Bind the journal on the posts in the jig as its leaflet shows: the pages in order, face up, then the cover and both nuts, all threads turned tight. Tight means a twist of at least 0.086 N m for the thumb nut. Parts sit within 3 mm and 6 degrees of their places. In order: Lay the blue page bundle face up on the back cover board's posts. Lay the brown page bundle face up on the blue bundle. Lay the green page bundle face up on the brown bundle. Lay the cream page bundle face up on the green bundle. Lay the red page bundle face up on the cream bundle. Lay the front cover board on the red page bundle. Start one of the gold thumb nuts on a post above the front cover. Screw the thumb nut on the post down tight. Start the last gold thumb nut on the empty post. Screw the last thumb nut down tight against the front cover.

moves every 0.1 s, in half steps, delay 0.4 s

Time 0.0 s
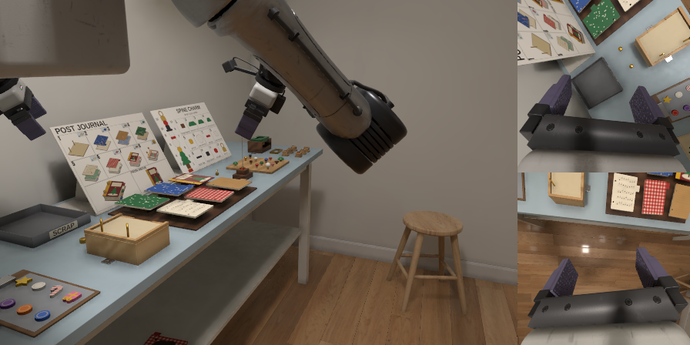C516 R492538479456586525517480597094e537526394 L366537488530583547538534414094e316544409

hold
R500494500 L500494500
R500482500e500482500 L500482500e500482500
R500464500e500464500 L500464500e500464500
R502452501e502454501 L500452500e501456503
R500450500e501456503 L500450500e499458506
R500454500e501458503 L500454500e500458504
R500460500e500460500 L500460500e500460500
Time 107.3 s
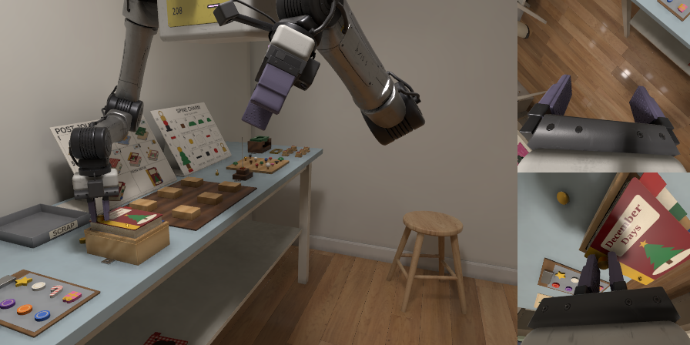C516 R404590470500600499599500513017e403538552 L499520385459583462485534593094e567527450

R503502499500608500500
R503502499500608500500
R503502499500608500500
R503502499500608500500
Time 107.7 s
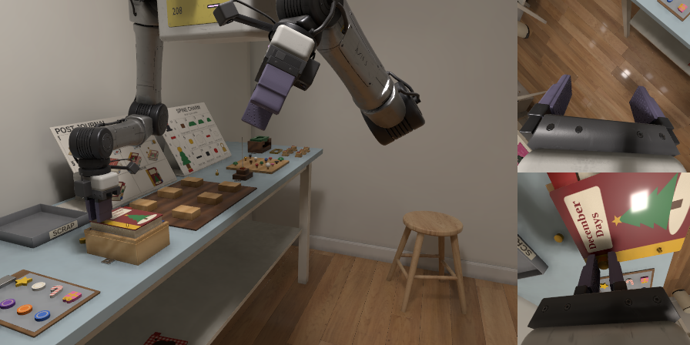C516 R404590470500600500577500436017e423541550 L499520385459583462485534593094e567527450

R503502499500600500510
R504502498498562499506
R504502498498522499500
hold
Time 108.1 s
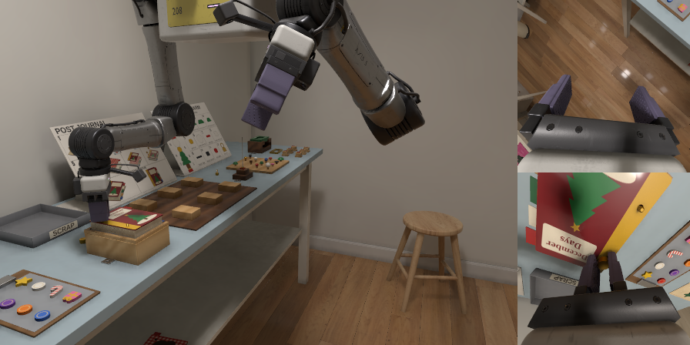C516 R404590470500600500516500401017e438541545 L499520385459583462485534593094e567527450

hold
R499498497500498500500
hold
hold
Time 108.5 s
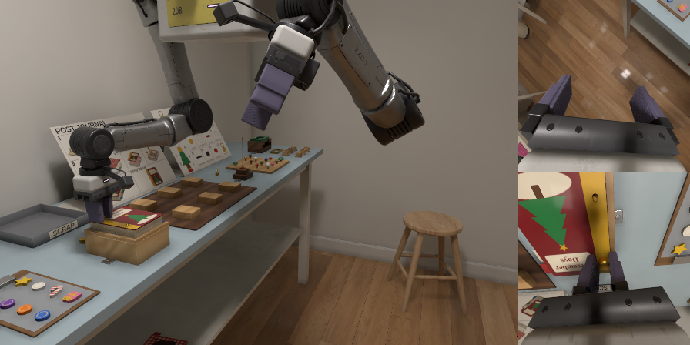C516 R404591470500600500467500406024e449539538 L499520385459583462485534593094e567527450

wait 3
R498500499500454500500
R498500499500408500500e423514541
R496500502500392500500
R499500502500390500500
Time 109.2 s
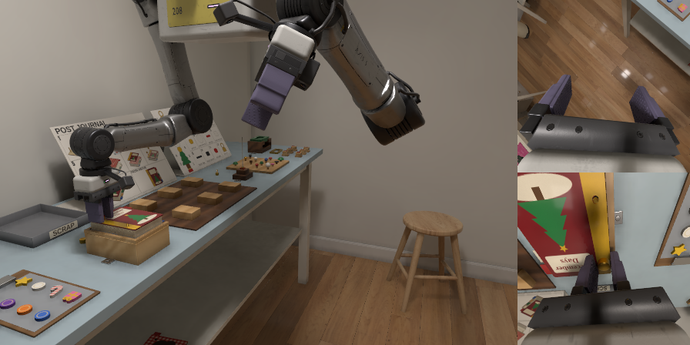C516 R404591470500600500468500405023e449539538 L499520385459583462485534593094e567527450

R503500499500390500500
R500500500500392500500
R498500499501392498500
R498500499501392498500
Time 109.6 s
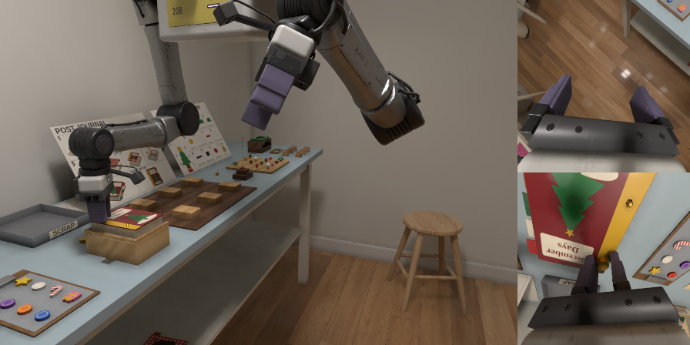C516 R404591470500600500521500402023e437541545 L499520385459583462485534593094e567527450

R500500500500392500500
R499500502498390499500
R499500502499392497500
R498500499501392498500
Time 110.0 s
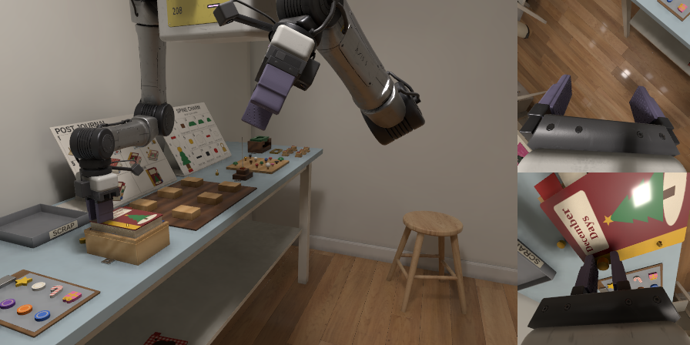C516 R405591470500600500586500449023e417541550 L499520385459583462485534593094e567527450

R501500498500392500500
R500500500500392500500
R499500502500392500500
R498498499500392500500
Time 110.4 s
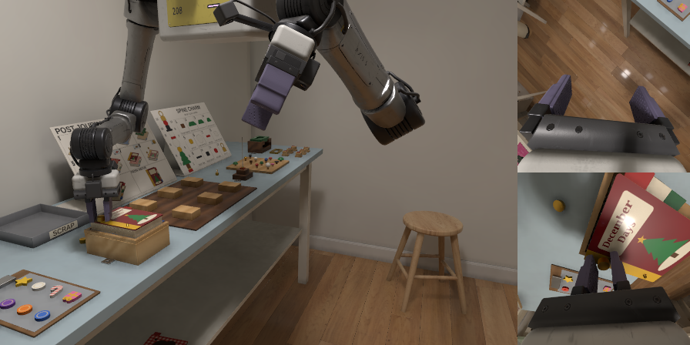C516 R404591470500600500592500538023e394536550 L499520385459583462485534593094e567527450

R500498500501392498500
R500500500501392498500
R500500500500390500500
R500500500500392500500
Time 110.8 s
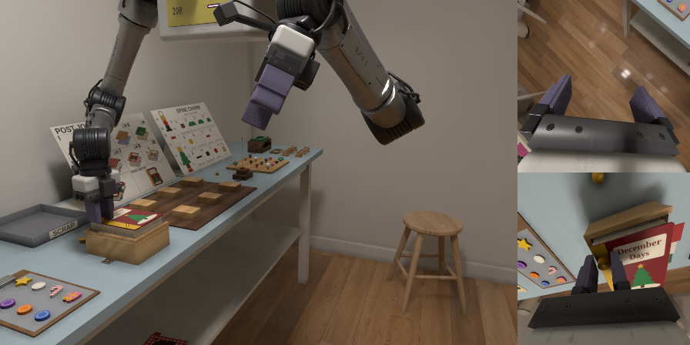C516 R404591470499600500534500594023e379529546 L499520385459583462485534593094e567527450

R500500500500392500500
R498500499500392500500
R500498500501390498500
R500500500501390498500e471472469
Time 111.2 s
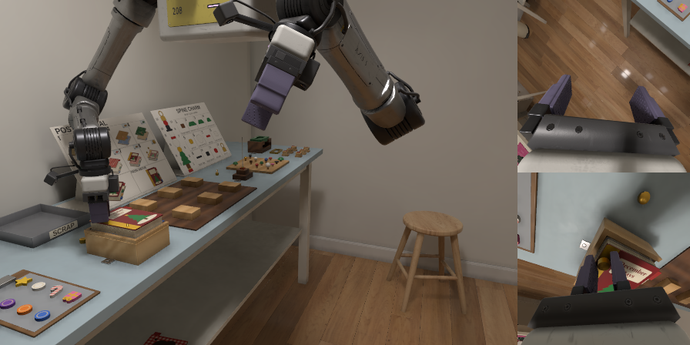C516 R404591470499600500454500589023e369523540 L499520385459583462485534593094e567527450

R500500500500392500500
R500500500500400500500
R498498499500438500500
R500500500500478500500
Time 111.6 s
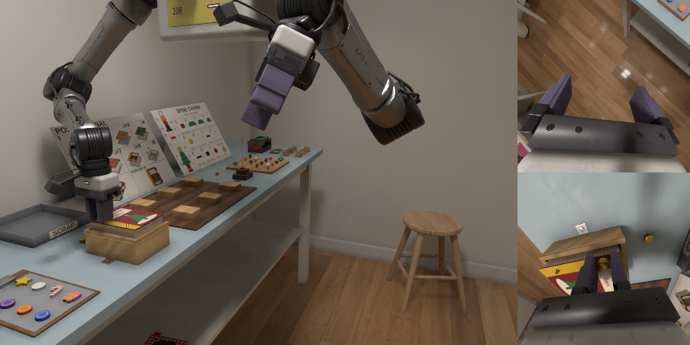C516 R404591470500600500407500537023e362517535 L499520385459583462485534593094e567527450

R502500501
hold
hold
hold
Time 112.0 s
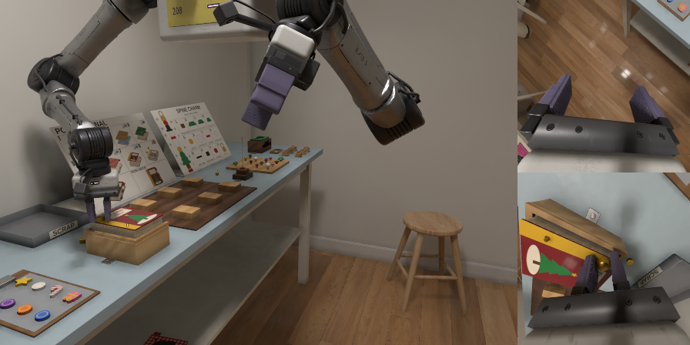C516 R404591470500600500405499469023e358512529 L499520385459583462485534593094e567527450

R500500500501502498477
hold
R500500500500500500500
hold
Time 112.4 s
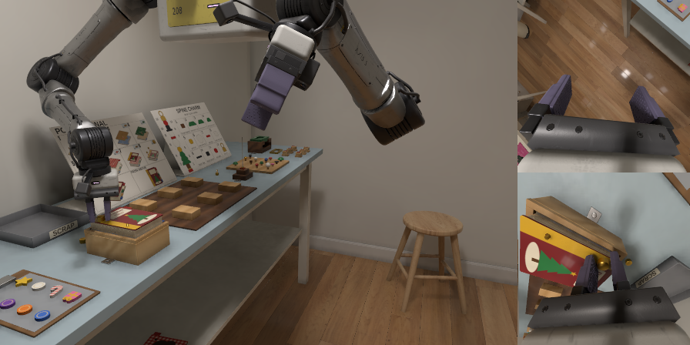C516 R404591470500600500405500468023e358512528 L499520385459583462485534593094e567527450

hold
hold
hold
hold
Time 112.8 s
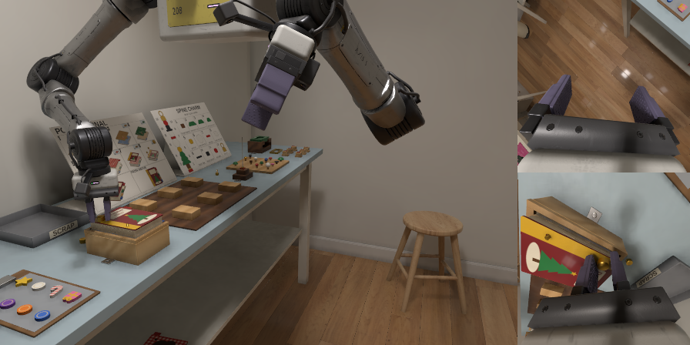C516 R404591470500600500405500469020e358512529 L499520385459583462485534593094e567527450

R500500500500524500500
R500500500500568500500
R500500500500598500500
R502502501500608500500
R502502501500608500500
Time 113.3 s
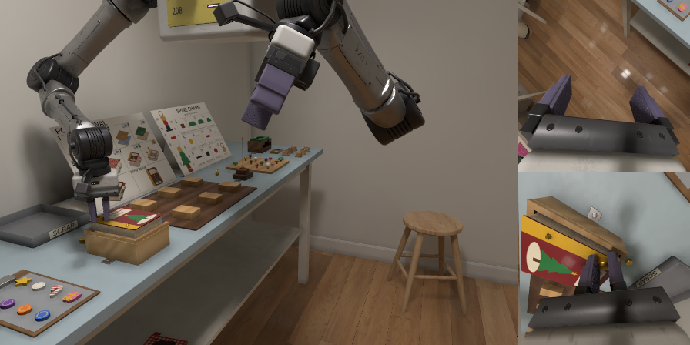C516 R404591470500600500404500471017e358513529 L499520385459583462485534593094e567527450

R502502501500608500500e539534537
R502502501500610500500
R502502501500610500500
R503502499500608500500
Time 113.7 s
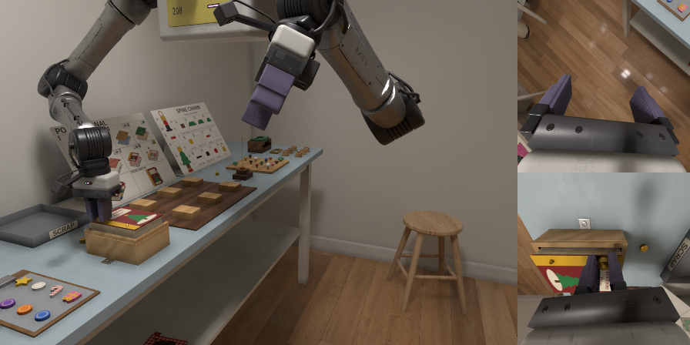C516 R404591470500600500405500532017e362517534 L499520385459583462485534593094e567527450

R503502499500608500500
R503502499500608500500
R503502499500608500500
R503502499500610500500
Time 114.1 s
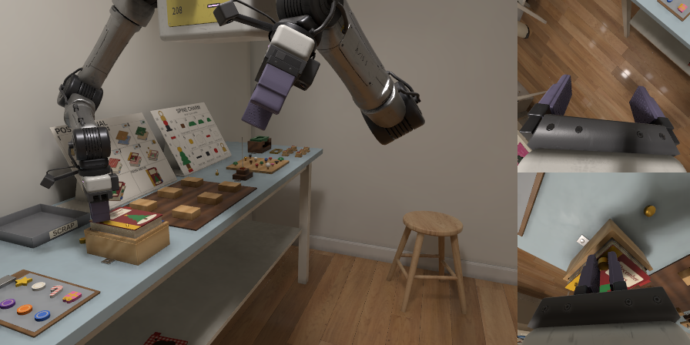C516 R404591470500600500469500595017e373526543 L499520385459583462485534593094e567526450

R503502499500608500500e569532521
R501502498500608500500
R501502498500610500500
R501502498500608500500
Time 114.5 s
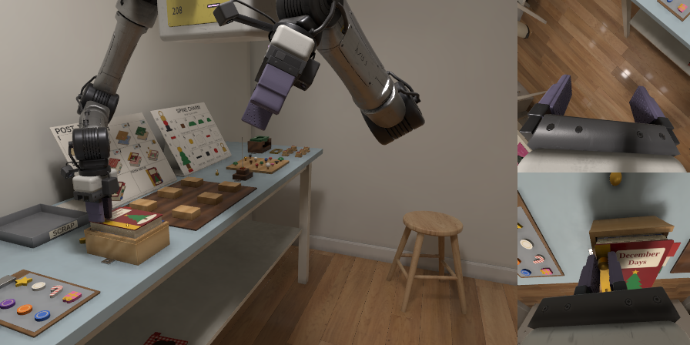C516 R404591470500600500549500587017e384532548 L499520385459583462485534593094e567526450

R503502499500608500500
R503502499498608499500
R503502499498608499500
R503502499500610500500
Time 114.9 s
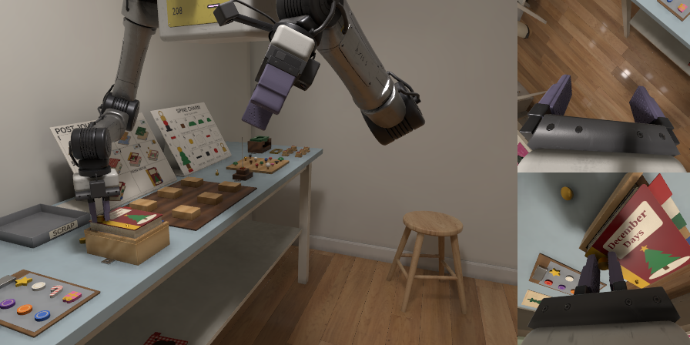C516 R404591470500600500594500533017e396537551 L499520385459583462485534593094e567527450

R501502498500610500500
R501502498500608500500
R501502498500608500500
R503502499500608500500
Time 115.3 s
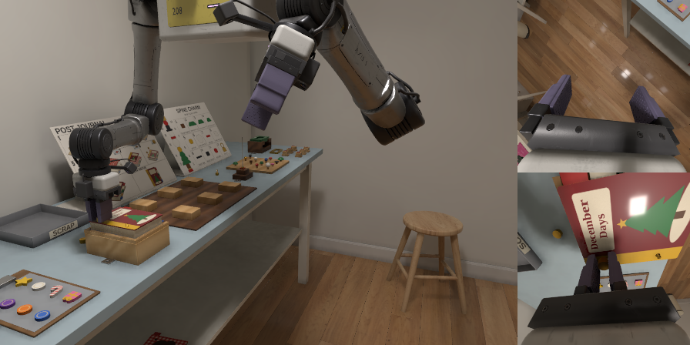C516 R404591470500600500589500454017e414541551 L499520385459583462485534593094e567527450

R503502499500608500500
R503502499500584500510
R503502499500540500506
hold
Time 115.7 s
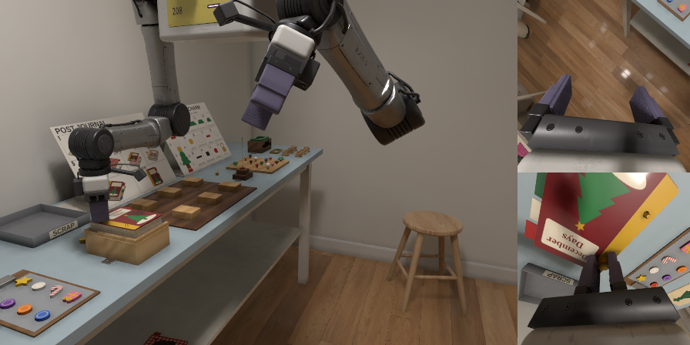C516 R404591470500600500516500401017e439541544 L499520385459583462485534593094e567527450

hold
hold
hold
R499500497498500499500
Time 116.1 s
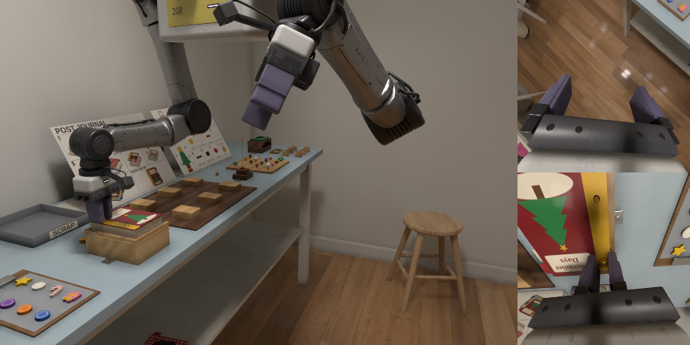C516 R404591470500600500467500406017e449539539 L499520385459583462485534593094e567527450

R499498497
hold
hold
hold
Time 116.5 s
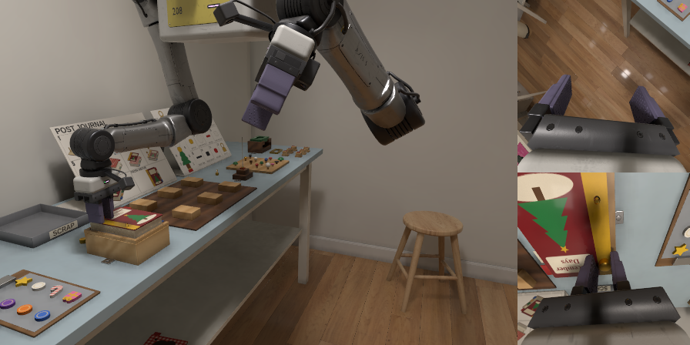C516 R404591470500600500468500405023e449539539 L499520385459583462485534593094e567527450

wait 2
R500500500500454500500
R500500500500408500500
R497500501500392500500e407512545
R498500499500390500500
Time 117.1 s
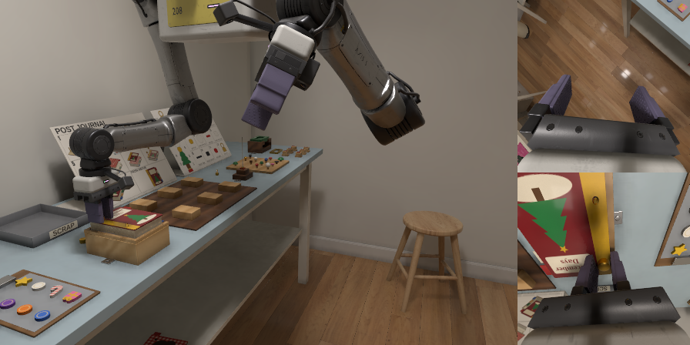C516 R404591470500600500467500406023e449539538 L499520385459583462485534593094e567527450

R499500502500390500500
R500500500499390497500
R500500500499390497500
R500500500500392500500
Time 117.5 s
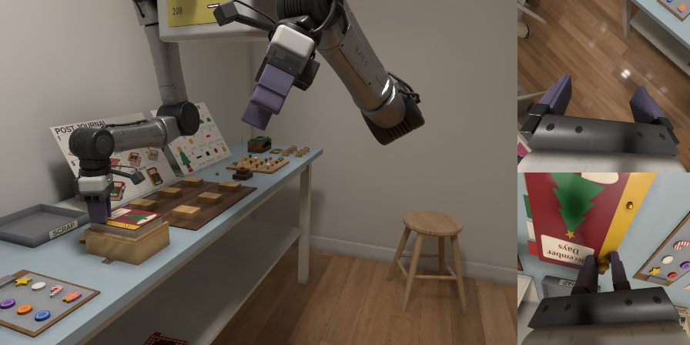C516 R404591470500600500520500402023e436541545 L499520385459583462485534593094e567527450

R499500502500392500500
R500500500499392497500
R498500499499392497500
R500500500500390500500
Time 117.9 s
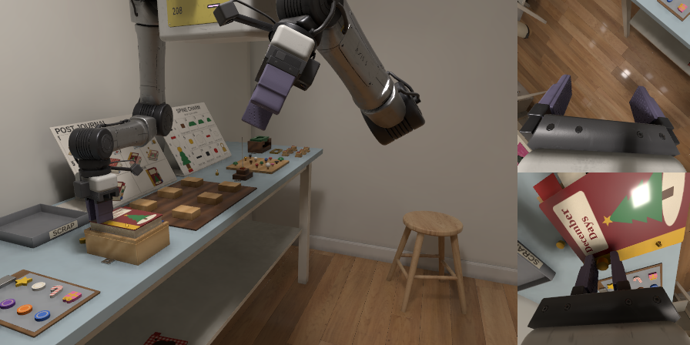C516 R405591470500600500591500458023e411540551 L499520385459583462485534593094e567527450

R500500500500390500500
R500500500498392499500
R498498499499392497500
R500498500501392498500
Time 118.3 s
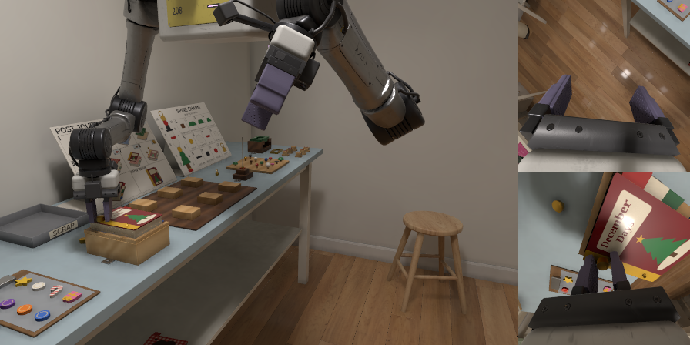C516 R404591470501600500592500539023e393535550 L499520385459583462485534593094e567527450

R498500499500392500500
R500500500500392500500
R500500500500392500500
R500500500498392499500
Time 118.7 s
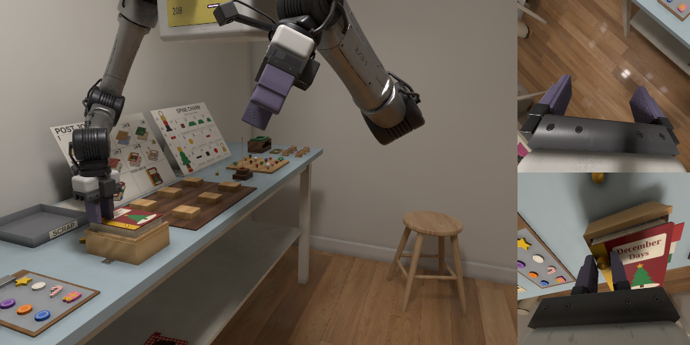C516 R404591470501600500534499594023e379529546 L499520385459583462485534593094e567527450

R500498500499392497500
R498498499501392498500e468472472
R498500499500392500500
R502500501500392500500
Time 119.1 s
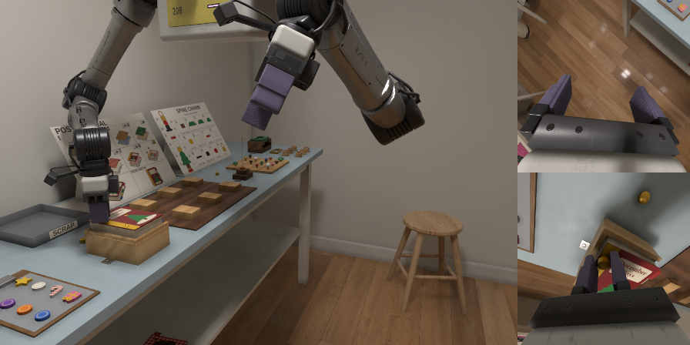C516 R404591470500600501464499593023e371524541 L499520385459583462485534593094e567527450

R500498500500392500500
R498498499500400500500
R500500500500438500500
R500500500501478498500
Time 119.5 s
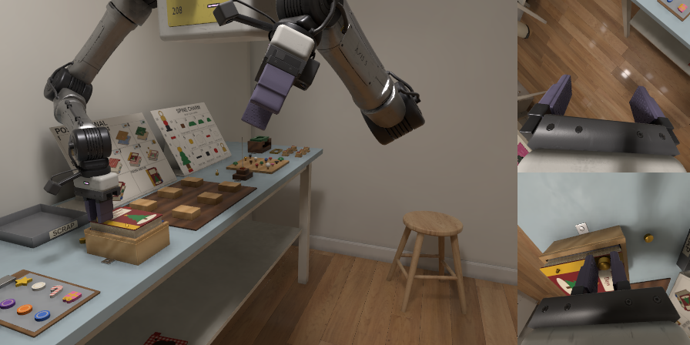C516 R404591470500600500404500527023e361516533 L499520385459583462485534593094e567526450

hold
hold
R500500500500500500477
hold
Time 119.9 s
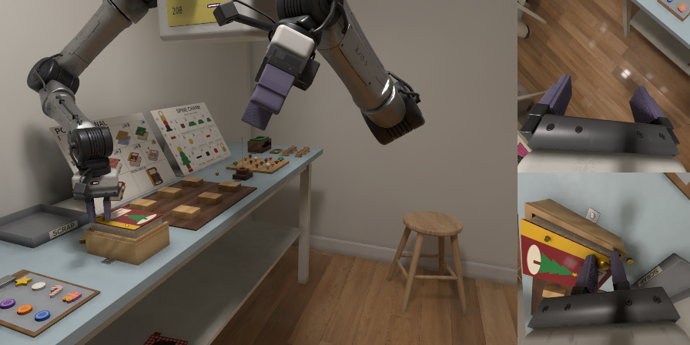C516 R404591470500600500405500469023e358512528 L499520385459583462485534593094e567526450

hold
hold
hold
hold
R500500500500508500500
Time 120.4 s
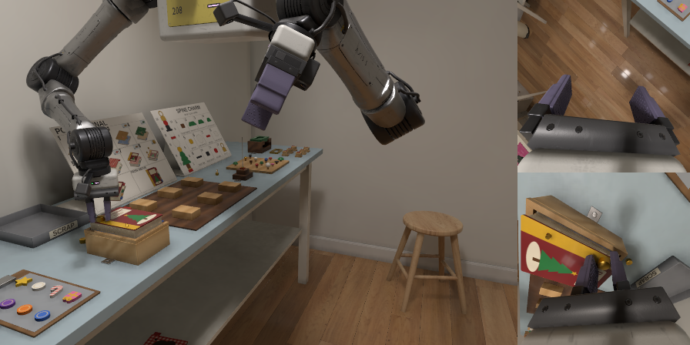C516 R404591470500600501405500468023e358512528 L499520385459583462485534593094e567526450

R500500500500546500500
R500500500499588502500
R502500501499606502500
R500500500500608500500
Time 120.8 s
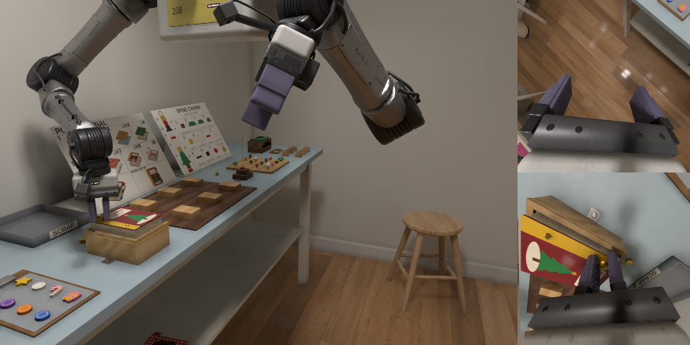C516 R404591470500600501405500469017e358512528 L499520385459583462485534593094e567526450

R501500498500608500500e536536537
R501500498499608502500
R502500501499608502500
R502500501500610500500
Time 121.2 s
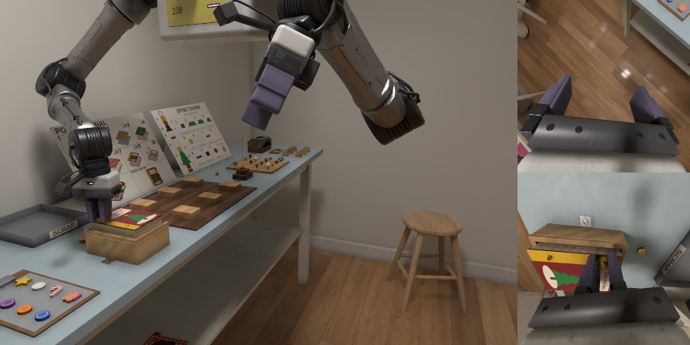C516 R404591470500600500405500532017e363518535 L499520385459583462485534593094e567526450

R500500500500608500500
R500500500500608500500
R501500498500610500500
R503502499500608500500
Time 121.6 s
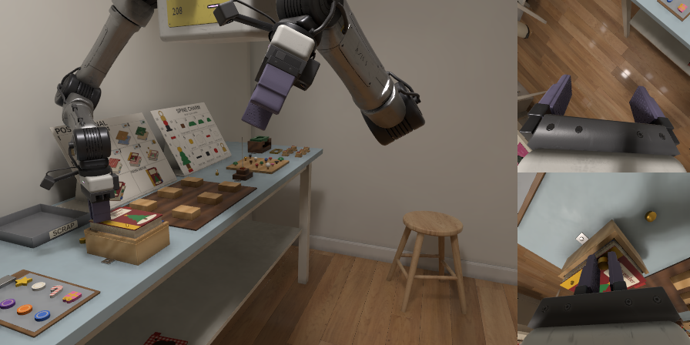C516 R404591470500600500459500591017e372525542 L499520385459583462485534593094e567527450

R503502499500608500500
R502502501500610500500
R502502501500608500500e576528517
R500502500500608500500
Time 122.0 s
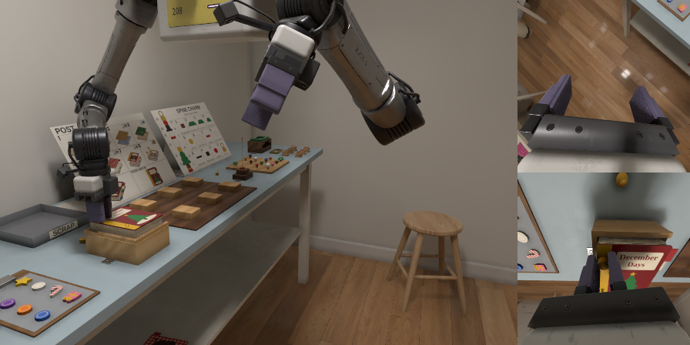C516 R404591470500600500540500592017e382531547 L499520385459583462485534593094e567527450

R503502499500608500500
R503502499500608500500
R503502499500608500500
R501502498500608500500
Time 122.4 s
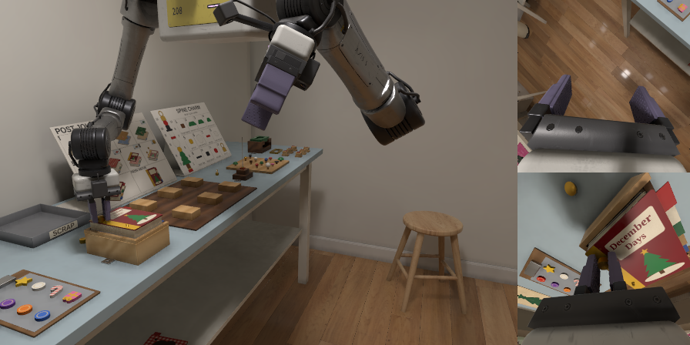C516 R404591470500600500594500533017e398537551 L499520385459583462485534593094e567526450

R501502498500608500500
R501502498500608500500
R501502498500608500500
R501502498500610500500
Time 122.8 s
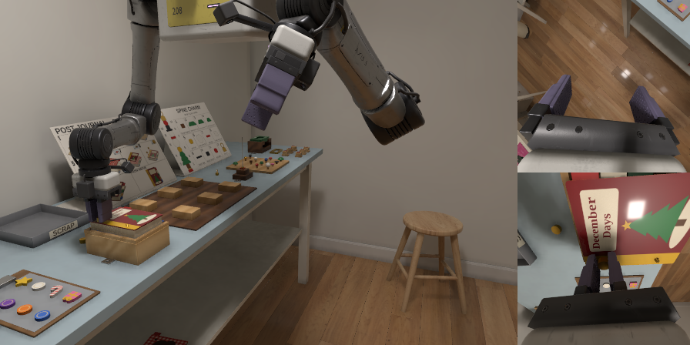C516 R404591470500600500589500453017e417541551 L499520385459583462485534593094e567527450

R501502498500608500500
R503502499500600500510
R503502499500562500506
R503502499500522500500
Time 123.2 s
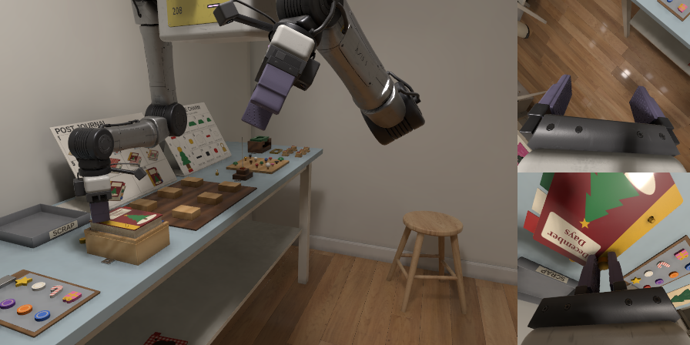C516 R404591470500600500526500403017e437541545 L499520385459583462485534593094e567527450

hold
hold
hold
hold
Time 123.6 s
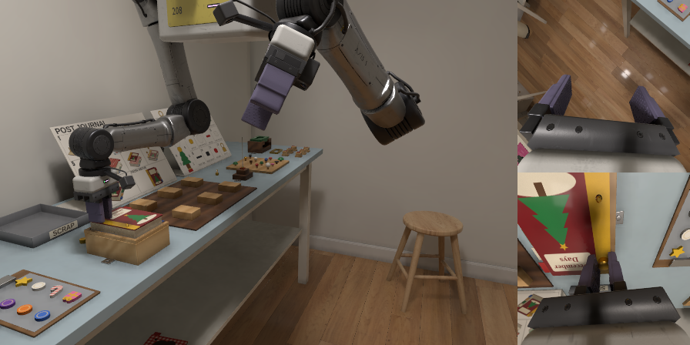C516 R404591470500600500469500405017e448539539 L499520385459583462485535593094e567527450

hold
hold
hold
hold
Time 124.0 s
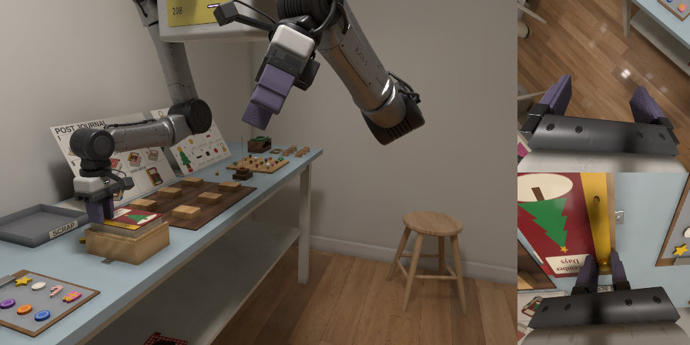C516 R404591470500600500467500405023e449539539 L499520385459583462485534593094e567527450

R499498497
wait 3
R500500500500454500500e461510523
R500500500500408500500
R496500502500392500500
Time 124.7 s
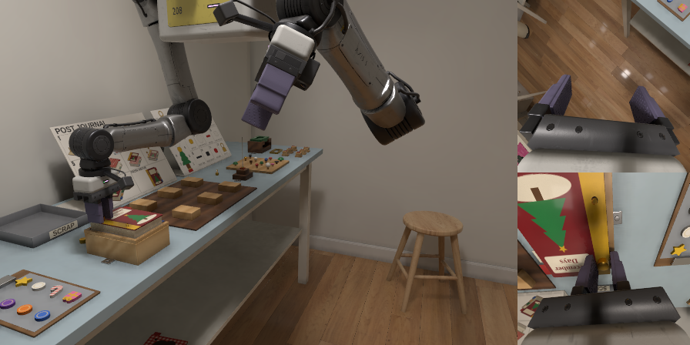C516 R404591470500600500468500405023e448539538 L499520385459583462485534593094e567527450

R500500500500392500500
R500500500500390500500
R499500502500390500500
R500500500501390498500
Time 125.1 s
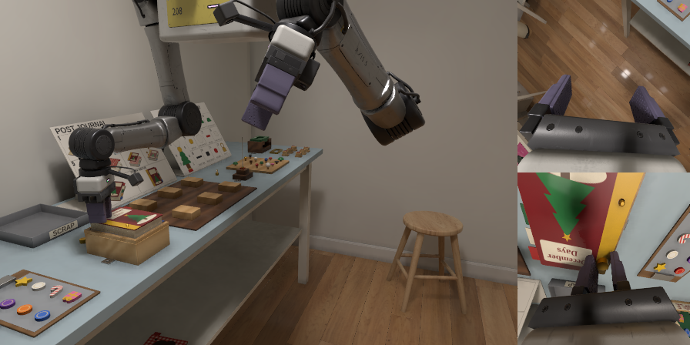C516 R404591470500600500521500402023e436542545 L499520385459583462485534593094e567527450

R500500500501392498500
R498500499498392499500
R497500501498392499500
R500500500501392498500
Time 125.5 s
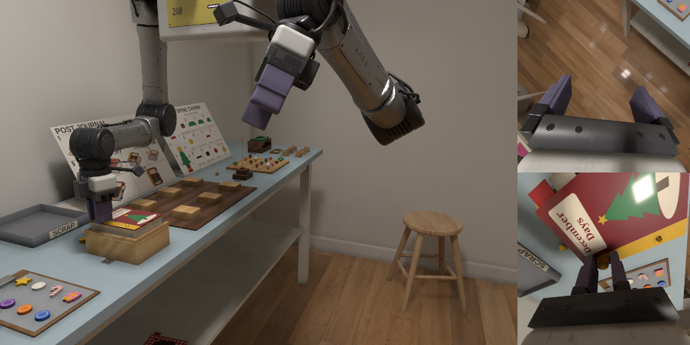C516 R405591470499600500586501450023e416541550 L499520385459583462485534593094e567527450

R500500500501390498500
R500500500500392500500
R500500500500392500500
R500500500500392500500
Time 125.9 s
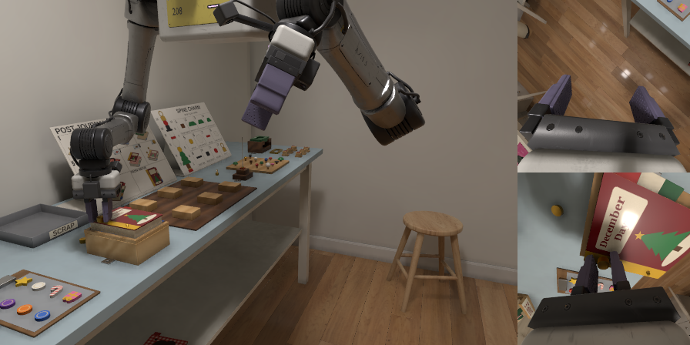C516 R404591470500600500596500529023e398537551 L499520385459583462485534593094e567527450

R498500499500392500500
R500500500501392498500
R500500500501392498500
R500498500500392500500
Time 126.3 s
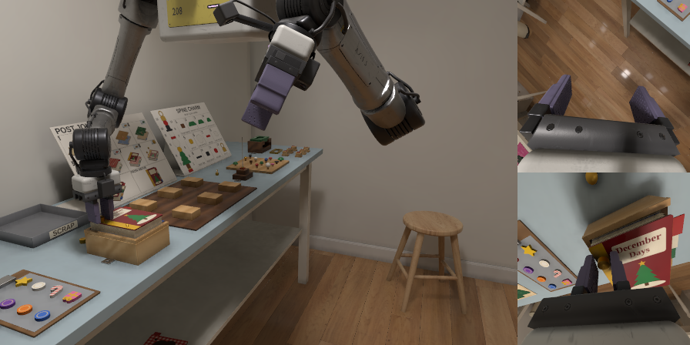C516 R404591470499600500543501590023e382531547 L499520385459583462485534593094e567527450

R500498500500392500500
R500500500501392498500
R498500499501392498500
R500500500500392500500
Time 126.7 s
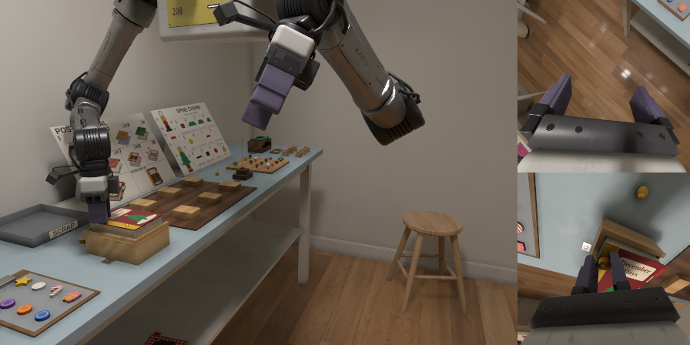C516 R404591470500600500474500596023e373526543 L499520385459583462485534593094e567527450

R500500500500392500500
R500500500501392498500
R498498499501398498500
R500498500500436500500
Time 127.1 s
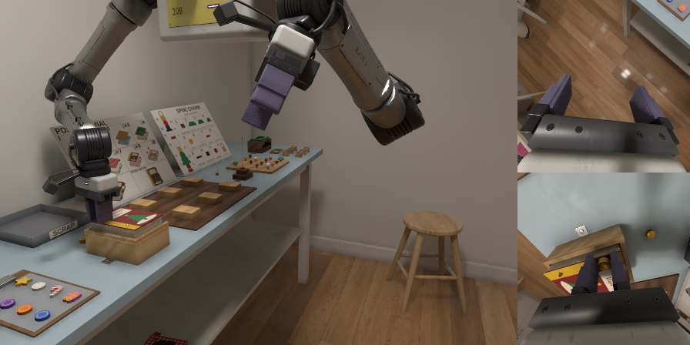C516 R404591470500600500411500546023e364519536 L499520385459583462485534593094e567527450

R502500501
hold
hold
R499500497500500500477
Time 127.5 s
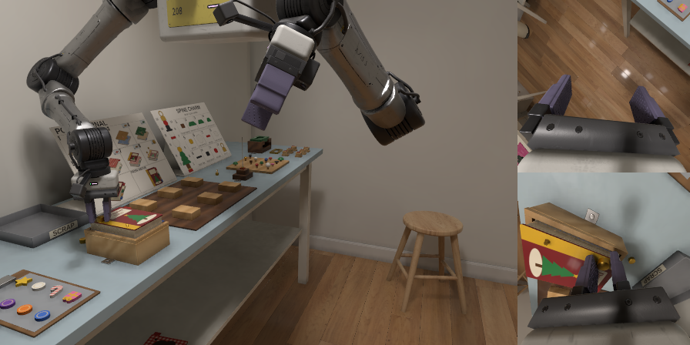C516 R404591470500600500405500470023e357511527 L499520385459583462485534593094e567527450

hold
R500500500
hold
hold
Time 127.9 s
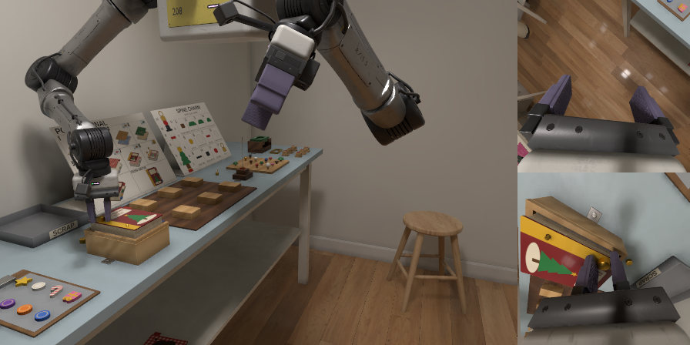C516 R404591470500600500405500469023e357511527 L499520385459583462485534593094e567527450

hold
R500500500500508500500e506506510
R500500500500546500500
R500500500500586500500
R500500500500604500500
